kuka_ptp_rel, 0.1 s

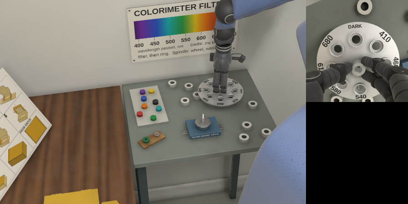R joints 117 34 -125 108 -65 14 24, 745 -203 78, 1 0 -100, -73 69 -1, 15, tips 0 -20 176, 15 17 178, -15 19 178. Torso joints 650. Camera -438 681 1226, 69 -33 -64, -47 -88 -5

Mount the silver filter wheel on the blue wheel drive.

PTP_REL {A1 0.63, A2 -1.00, A3 0.32, A4 0.97, A5 -0.15, A6 0.61, A7 -7.82}
GRIP(0.2)
